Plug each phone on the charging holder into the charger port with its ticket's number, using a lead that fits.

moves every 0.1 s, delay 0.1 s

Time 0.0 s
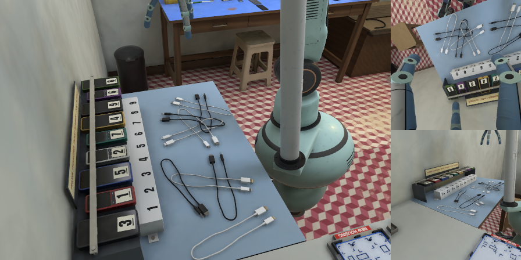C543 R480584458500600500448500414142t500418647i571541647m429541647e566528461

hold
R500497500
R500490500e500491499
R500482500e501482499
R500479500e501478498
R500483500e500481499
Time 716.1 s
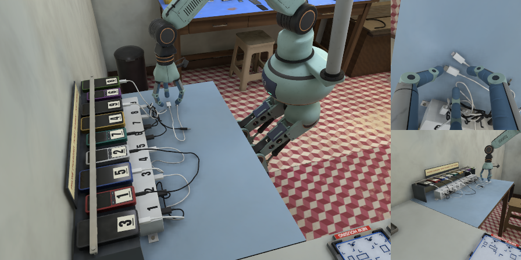C543 R468660470502600494525494403051t500465647i528516648m472516648e530553513

Ri494496501m505497501
Ri493496500m506497500
Ri492495499m507496500
Ri492495498m508496499
Ri492495498m508495498
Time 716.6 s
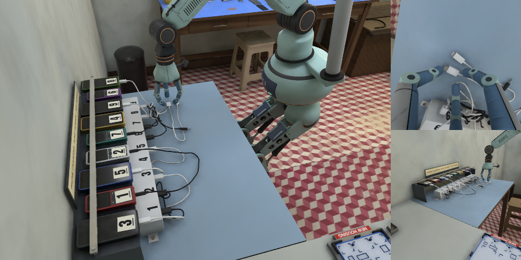C543 R468660470502600494525494403037t500465647i518511649m480512649e530553513

Rm507496498
Ri497498499
hold
hold
R501502497501501500500
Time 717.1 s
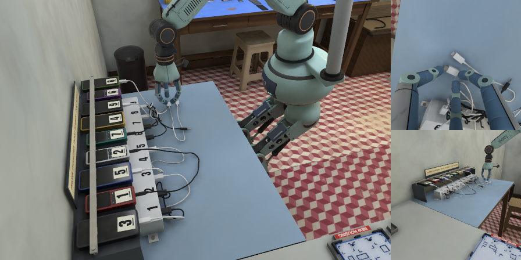C543 R468660470502600494525494403026t500465647i512507647m488507647e530553513

R501507492502501501500
R501509492502501501500
R501508496
R500506500
R500506501
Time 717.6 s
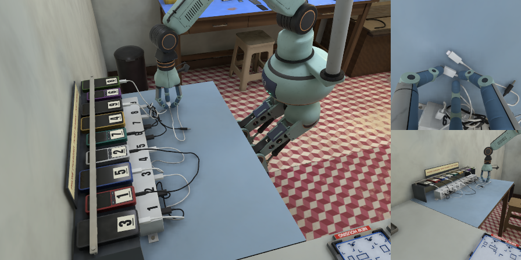C543 R469663467501600496524496403026t500465647i512507647m488507647e530555511

Rt500499500
R500503500t500500499
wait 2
Rt500498500
Rt500500501i494496499m506496499
Rt500501502
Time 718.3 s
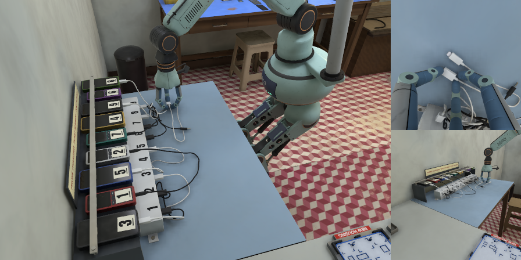C543 R468664467500600497524497403027t500464646i512507647m488507647e529556511

Rt500502502i494497498m506497498
Rt500502502i495497498m505497498
Rt500502501i492496496m508496496
Rt500502500i490496495m509495496
Rt500502498i489496494m509495495
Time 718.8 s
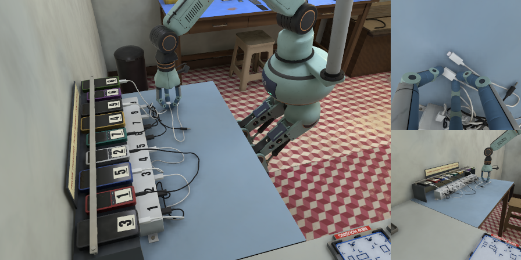C543 R468664468500600497524497403020t500465648i508504647m492505647e530556511

Rt500501497m510495495
Rt500500497i489496494m511496494
hold
hold
Rt500502503i497499499m503499499
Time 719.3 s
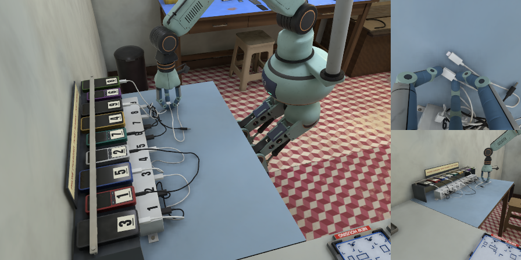C543 R468664467500600497524497403020t500463645i508503646m492504646e529556510

R500500500501500500500t500504504i494499498m505499498
R501498499505500501500i492499496m507499496
R501497497510499501500t500505502i489498495m510498495
R501496495514499502500t500505499i488498494m511497494
R501494495517500504500t500503497i488498494m512498494
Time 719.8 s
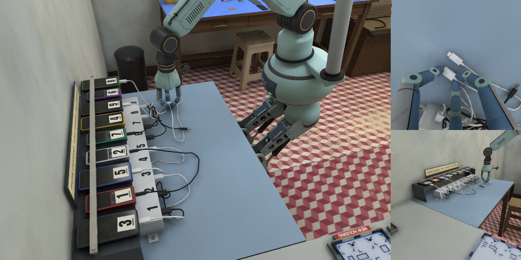C543 R469663467499600504524504403019t500465649i508504646m492504646e530557508

R501495495518500505500
R501496496518500504500
R501497496518500504500
R501498496519500504500
R501499497519500504500
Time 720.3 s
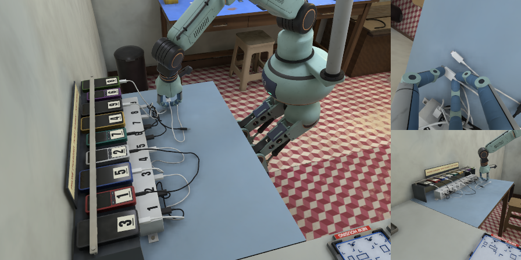C543 R469661466492593536522537410017t500468646i507504646m492504646e531565497

R500500497518499504500
R500500497516499504500
R501500498514500504500
hold
R500500500503500501500
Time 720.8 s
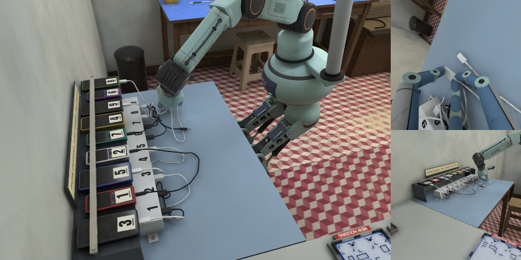C543 R469660465485577562518564425017t500468646i507504646m492504646e532579486

R500500500
hold
Rt500508501i497499499m504499499
Rt500505503i495499498m506498498
Rt500506502i493498497m508498497
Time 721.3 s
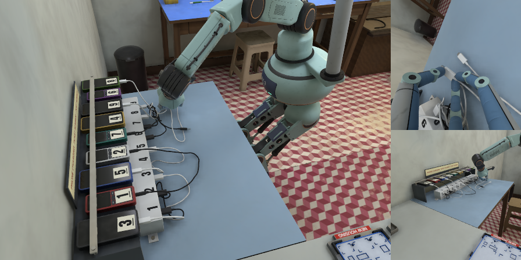C543 R469660465484575564518566427016t500469646i508504646m492504646e532580485

Rt500509500i491498495m511497495
Rt500511498i489498494m512498494
Rt500512498i487499494
Rt500512497i487500494m512499494
hold
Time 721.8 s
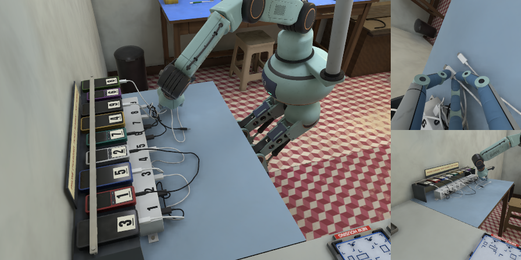C543 R469660465484575564518566427007t500482647i508503646m493503647e532580485

hold
Rt500497500i497498498m502498498
Rt500494500i495495497m504495497
Rt500492500i493494495m506494495
Rt500492500i491494494m509494494
